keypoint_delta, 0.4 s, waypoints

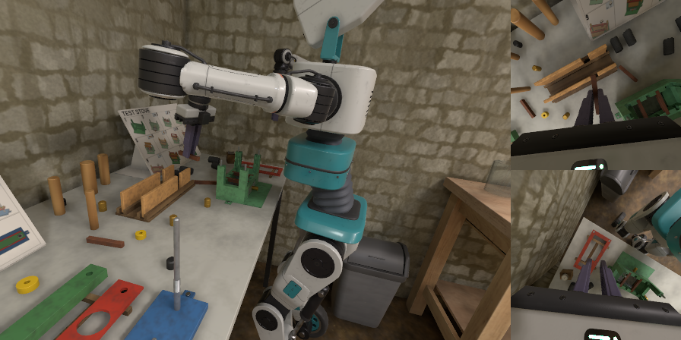R 106 158 1156, 0 100 0, 13 0 -99, 20. L -201 260 816, -18 98 11, 55 1 84, 11. Base. Camera 430, 4 34 94, 99 -10 0

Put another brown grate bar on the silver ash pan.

R500500500 L622471579487500484507501498 B500500500
